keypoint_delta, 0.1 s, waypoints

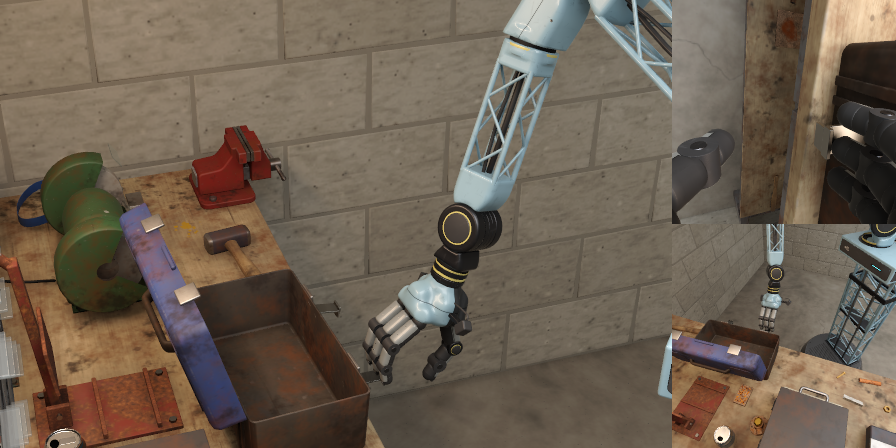R 113 1204 1536, -36 92 -15, -86 -39 -33, 79, tips 0 -53 176, 30 50 178, 0 50 178, -30 50 178. Camera 1286, 0 51 86, 100 1 0

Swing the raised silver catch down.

R500503500497499499505502502t500500500i500501500m500499500r500501500
